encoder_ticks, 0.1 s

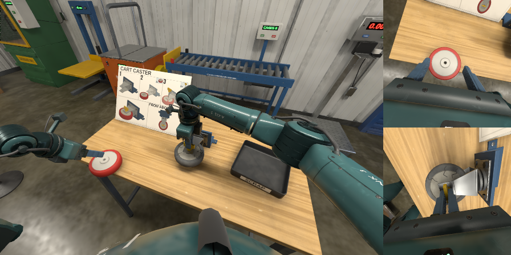R joints 74 -3 -79 61 -109 92 -13, 503 61 109, -1 0 -100, 97 -25 -1, 7. L joints 49 96 -71 118 -106 35 15, 421 412 124, 55 -15 -82, -26 -97 0, 80. Torso joints 466. Base. Head 6 42. Camera 112 9 551, 74 8 -67, 11 -99 0
2895,2019,1145,2746,813,3099,1898,7,2602,3140,1245,3393,842,2447,2218,80,466,0,0,2048,2118,2524

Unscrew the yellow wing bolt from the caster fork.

2905,2022,1127,2749,826,3087,1710,0,2602,3139,1245,3391,843,2448,2217,80,466,0,0,2048,2116,2524
